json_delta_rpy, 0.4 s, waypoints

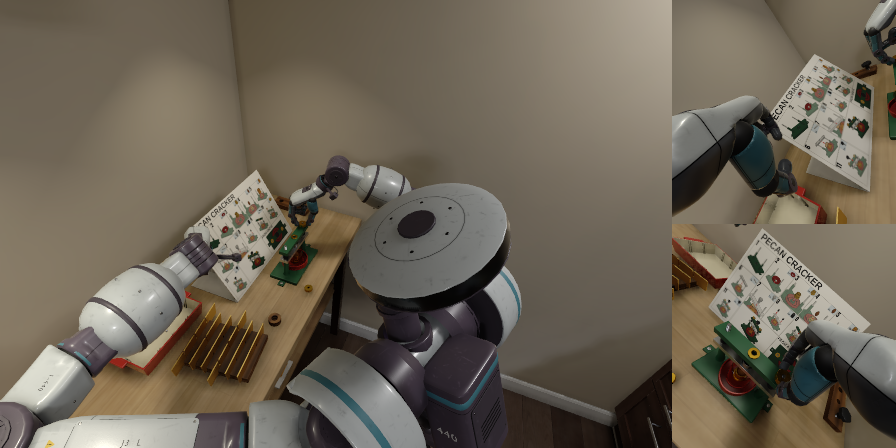R 719 -318 160, 0 0 -100, 80 60 0, 9, tips 17 38 153, 26 80 154, 9 55 88. L 731 80 233, 33 -7 -94, -84 43 -32, 23, tips 24 -28 133, 25 -89 136, 9 -54 93. Base. Camera -61 406 1011, 51 -59 -63, -73 -68 6

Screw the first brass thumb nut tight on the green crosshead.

{"right": {"position": {"x": -0.5, "y": 0.2, "z": 0.5}, "rotation": {"roll": -0.1, "pitch": 0.0, "yaw": 0.0}, "grip": 0.13, "thumb": {"thumb_x": 3.9, "thumb_y": -4.6, "thumb_z": 0.0}, "index": {"index_x": -2.8, "index_y": 5.6, "index_z": 0.1}, "middle": {"middle_x": 0.0, "middle_y": -0.1, "middle_z": 0.0}}, "left": {"position": {"x": -0.3, "y": 0.1, "z": 0.2}, "thumb": {"thumb_x": 0.1, "thumb_y": -0.1, "thumb_z": 0.0}, "index": {"index_x": -0.2, "index_y": -0.8, "index_z": -0.1}, "middle": {"middle_x": 0.0, "middle_y": -0.3, "middle_z": -0.3}}, "base": {"forward": -0.1, "left": -0.1, "turn_left": 0.0}}
